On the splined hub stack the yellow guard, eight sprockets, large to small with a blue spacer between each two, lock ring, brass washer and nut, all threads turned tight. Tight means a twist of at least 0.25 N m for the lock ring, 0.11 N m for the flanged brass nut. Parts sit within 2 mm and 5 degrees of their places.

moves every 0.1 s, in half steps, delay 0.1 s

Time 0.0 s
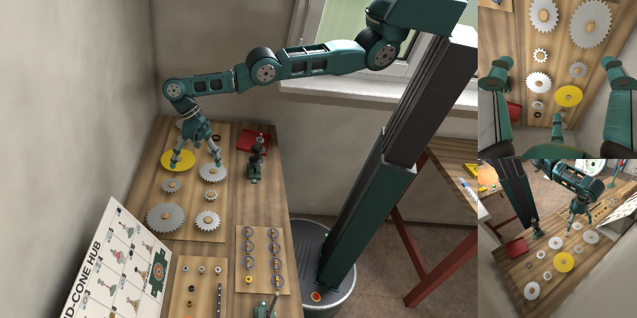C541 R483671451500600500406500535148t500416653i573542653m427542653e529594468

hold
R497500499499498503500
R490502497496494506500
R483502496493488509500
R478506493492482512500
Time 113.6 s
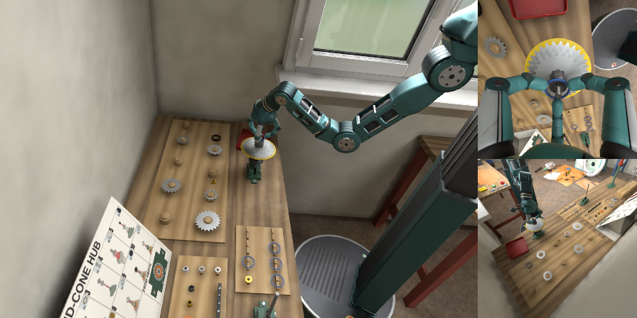C541 R541680495500600500566500425036t500474636i523513636m477513636e611650468

R503506501484500508500
R505510502480500510500
R505512502483500506500
R501512502490500502500
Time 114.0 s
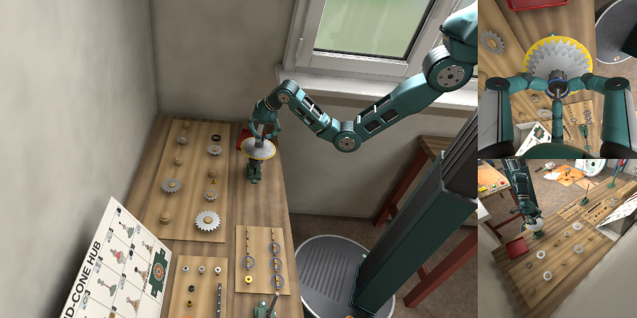C541 R542681495495599489566495425036t500474636i523513636m477513636e613651470

R501510502
R498506501
R501504502
R501502502
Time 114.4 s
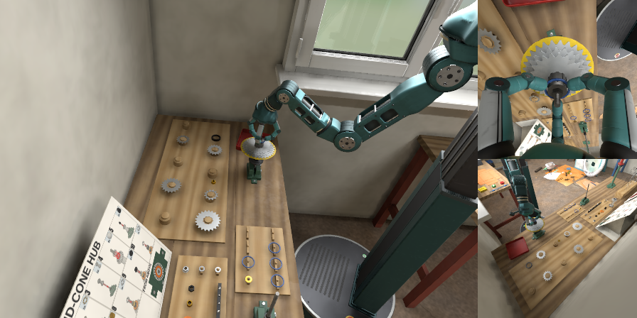C541 R542683495495599487566493425036t500474636i523513636m477513636e614651471

R501502502
R500502500
R499502498
hold
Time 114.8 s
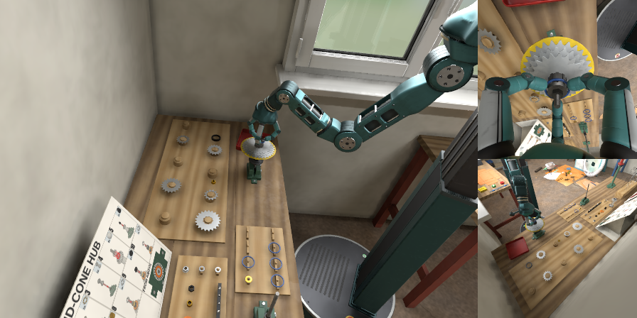C541 R542683495495599487566493425036t500474636i523513636m477513636e614651470

R499502496
R499500496504500499500i489495494m511494494
R499500496508500499500
R499500498512500498500
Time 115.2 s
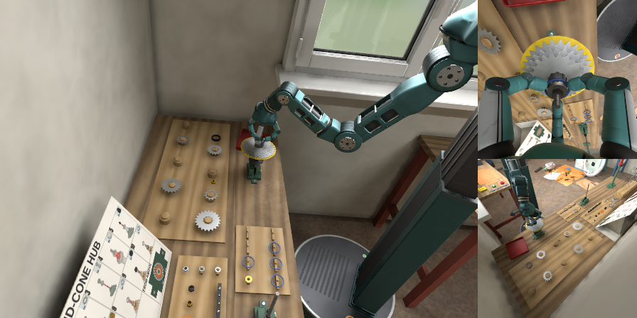C541 R542683495496599489566494425036t500474636i523513636m477513636e614651470

R499502498513500495500i489495494m511494494
R499504498511500496500i489495494m511494494
R500508500i489495494m511494494
R501510502i489495494m511494494
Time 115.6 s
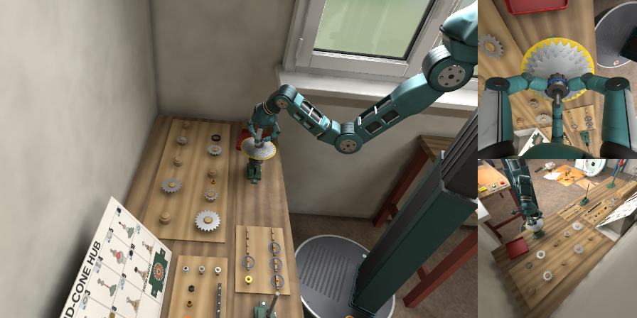C541 R542684495498600497566499425036t500474636i523513636m477513636e613652468

R501512502i489495494m511494494
R500512500i489495494
R500512500i489495494
R500512500i489495494
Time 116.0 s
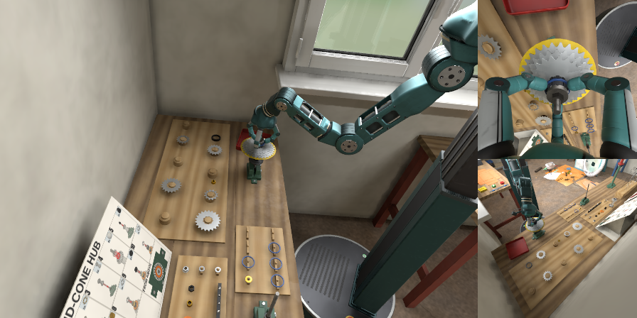C541 R542686495498600497566499425036t500474636i523513636m477513636e614652468

R500512500i489495494
R500512500i489495494
R500512500i489495494
Ri489495494
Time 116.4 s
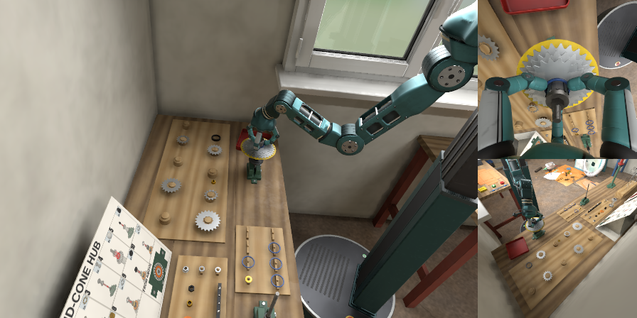C541 R542689495498600497566499425036t500474636i523513636m477513636e615652468

Ri489495494
Ri489495494m511494493
Ri489495494m511494493
Rt500504498i492497496m508496496
R500500500500502500500t500501499i498499499m502499499
Rt500499500i501500500m499500500
R500500500500500500500t500498500i501501500m499501500
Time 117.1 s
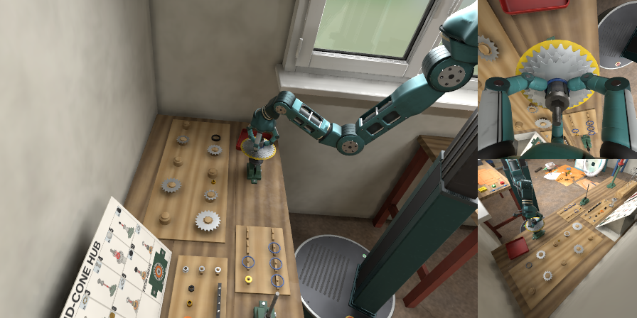C541 R542689495498600497566499424037t500473636i523513636m477513636e615652467

Rt500497500i502501500m498501500
Rt500497500i503502500m497502500
R500496500t500496500i504502500m497502500
R500490500
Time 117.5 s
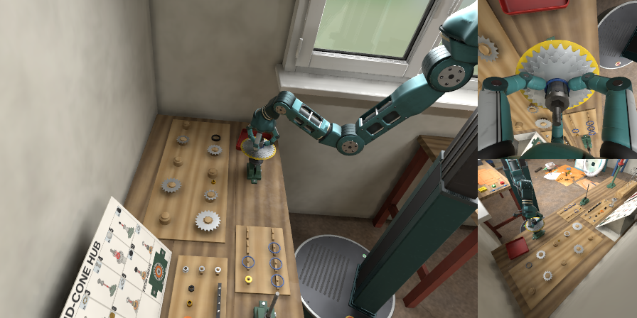C541 R542690495498600497566499425041t500471636i524514636m475514636e615652467

R500484500500498500500m498501500
R500478500
R500474500
R500482500
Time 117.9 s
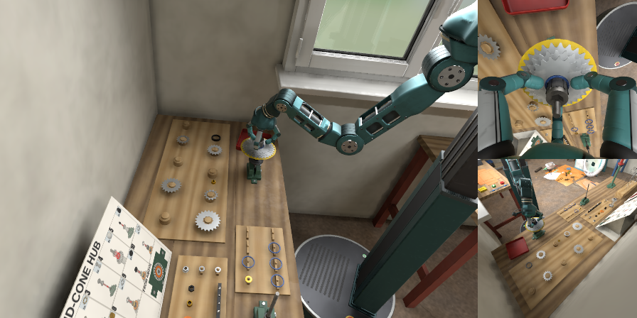C541 R542686495498600497566499425047t500468636i527516636m473516636e614652468

hold
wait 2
Rt500498503i503501503m498501503
Rt500487511i513507511m487507511
Rt500472516i530517517m471517517
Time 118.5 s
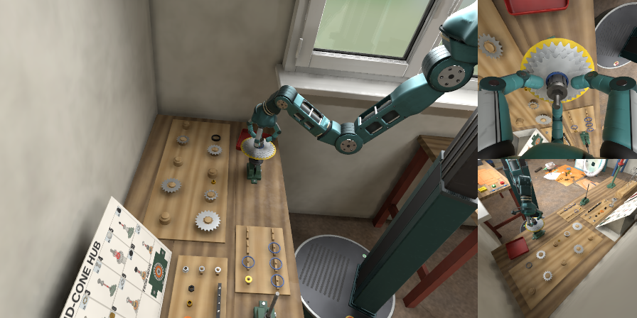C541 R542684495498600497566499425050t500466638i529517638m471517638e614652468

Rt500455513i539523513m461523513
Rt500465506i529517506m471517506
Rt500476500i519511499m481511499
hold
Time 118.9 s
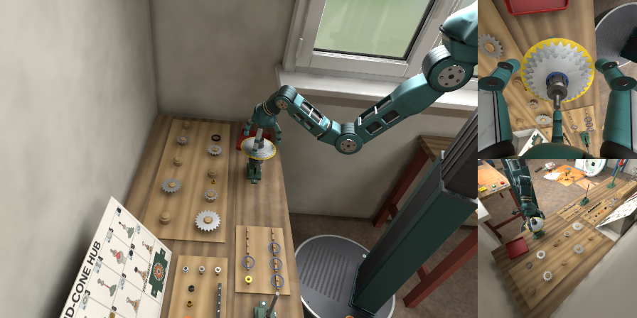C541 R542684495498600497566499425143t500420653i569540654m431540654e614652468

hold
hold
R500498500t500501500i499500500m500500499
R500488500504500499500t500511500i495497500m505497500
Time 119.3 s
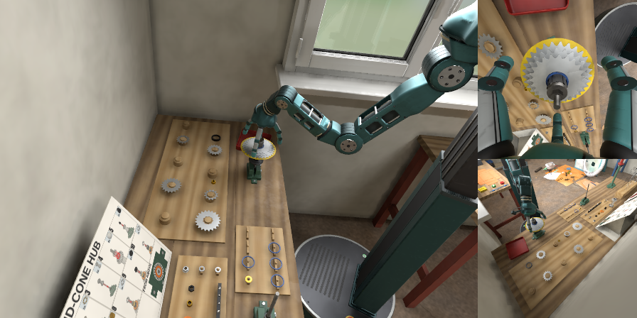C541 R542684495498600497566499425148t500416653i573542653m427542653e614652468

R500476500507500495500t500512500i490494500m510494500
R500462500t500510500i490494500m511494500
R498448501t500507500i491495500m510494500
R500442500i491495500m510494500
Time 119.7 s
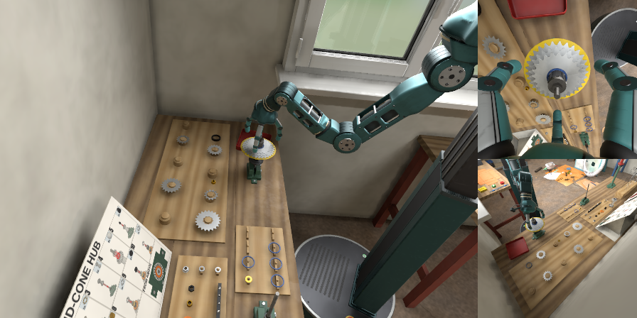C541 R542677495500600500566500425125t500429653i561535653m439535653e610650468

R500442500500498500500t500504500i490495500m510494500
R500452500500494500500t500505500i491495500m510494500
R501464502500494500500t500507500i492495500m504498500
R501478502500496500500t500508499i496498500m504498500
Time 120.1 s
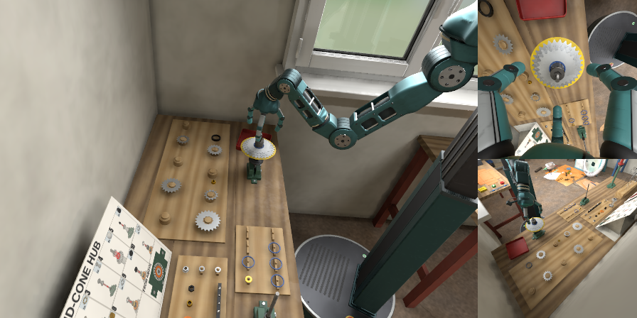C541 R542667495500600500568500427104t500436653i551529653m450529653e607647469

R500488500500496500500t500508499i497498500
Rt500498500i497498500m504498500
Rt500502500i490494499m511494499
Ri499500500m501500500
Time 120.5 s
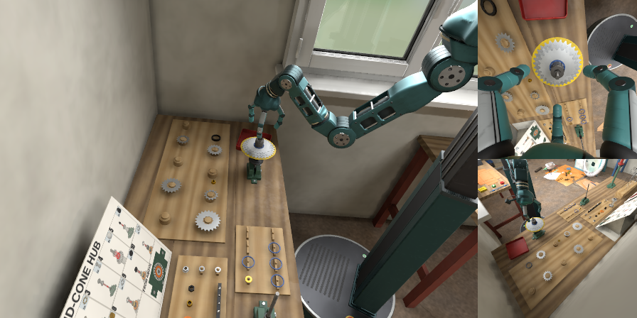C541 R542665495500600500570500428094t500440653i546526653m454526652e606647469

Rt500505500i498499500m502499500
Rt500503500i505503500m495503500 B501500501
B505500509
B514500525
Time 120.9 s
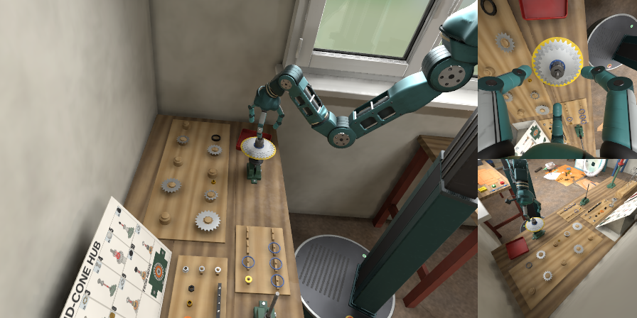C541 R542665495500600500570500428091t500444653i546526653m454526652e606647469

B525501544
R493504498 B534502558
B539502566
B540502568
